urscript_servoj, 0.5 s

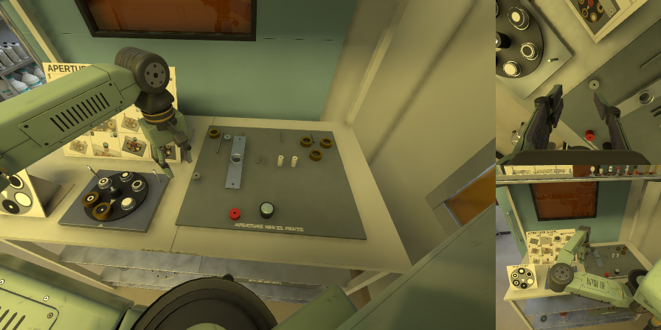R joints -54 108 77 114 68 94 101, 644 -48 910, 0 1 -100, 28 -96 -1, 54. Torso joints 581. Base. Camera 226 -38 1309, 59 -32 -74, -48 -88 0
servoj([-0.9416, 1.8843, 1.3433, 1.9932, 1.1915, 1.6474, 1.7596])
rq_move(141)
set_torso([0.581])
set_base([0.000, 0.000, 0.0000])

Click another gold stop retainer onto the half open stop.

servoj([-0.6450, 1.9150, 1.3954, 1.9856, 1.1853, 1.5875, 1.5461])
